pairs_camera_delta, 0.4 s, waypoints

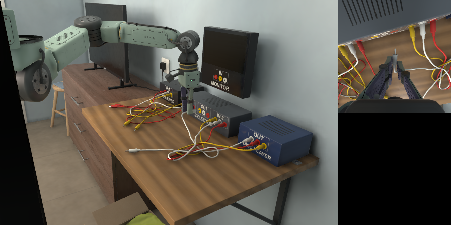R 73 -15 1026, 3 92 39, 28 37 -89, 11. Base. Camera 458, 2 -92 -38

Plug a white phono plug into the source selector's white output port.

position x=+17 y=+14 z=+25 rotation rx=+0.8 ry=-13.3 rz=-5.8 grip=-11
